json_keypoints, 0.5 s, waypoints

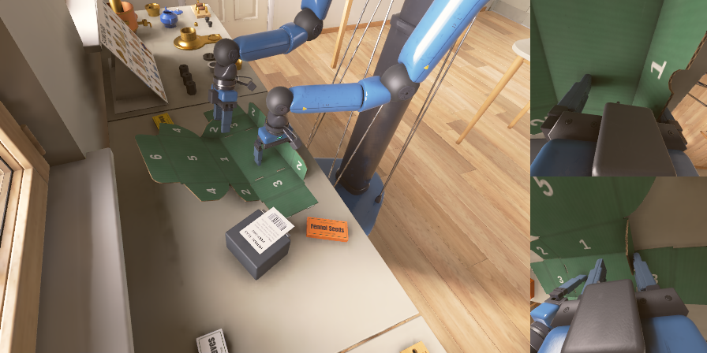R 540 -115 75, 24 23 -94, 0 -97 -23, 50. L 433 33 15, 0 -6 -100, -100 5 0, 94. Base. Camera 829 587 710, -36 -53 -76, -86 51 5
{"right": {"points": [511.2, -142.4, 187.8, 540.2, -81.1, 82.7, 540.5, -149.3, 66.4]}, "left": {"points": [433.8, 40.0, 135.1, 376.5, 35.6, 15.3, 490.3, 30.2, 15.3]}, "base": [0.0, 0.0, 0.000]}

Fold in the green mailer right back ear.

{"right": {"points": [523.2, -105.9, 157.0, 551.9, -41.8, 53.6, 552.4, -109.5, 35.6]}, "left": {"points": [437.1, 40.0, 124.9, 374.3, 35.0, 7.9, 488.0, 28.9, 2.7]}, "base": [0.0, -0.1, 0.000]}
